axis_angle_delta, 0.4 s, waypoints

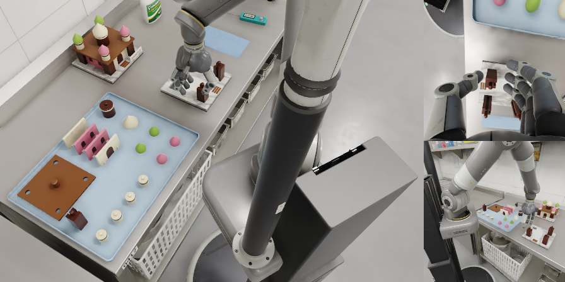R 533 -11 118, 0 0 -100, 79 61 0, 45, tips 0 -36 176, 30 33 178, 0 33 178, -30 33 178. Base. Camera -227 360 1031, 49 -28 -83, -49 -87 1

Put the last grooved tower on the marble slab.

position: -6.1 13.5 3.1; rotation: 0.00 0.00 1.00 22.2; gripper: 4.6; thumb: 0.0 0.0 0.0; index: 0.0 0.0 0.0; middle: 0.0 0.0 0.0; ring: 0.0 0.0 0.0
base: 0.0 0.0 0.0
